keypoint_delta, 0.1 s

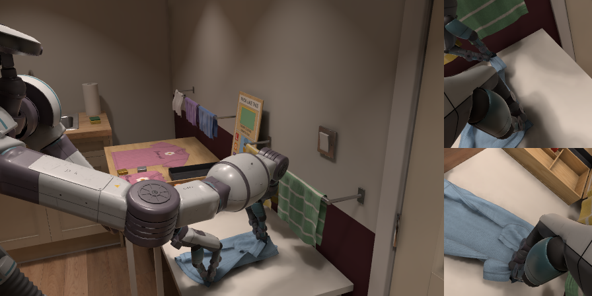R 119 650 1079, 17 93 -33, -37 37 85, 0, tips 20 51 153, 31 60 154, 6 64 155. L -51 713 953, 6 100 -2, -87 4 -49, 0, tips 19 -50 153, 29 -60 154, 6 -63 154. Base. Camera 1543, 0 31 95, 100 1 0

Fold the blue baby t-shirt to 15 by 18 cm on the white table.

R500500500t505528488i497482491m501490495 L491494511508499487508499486t506471488i500519491m501509495 B500500500
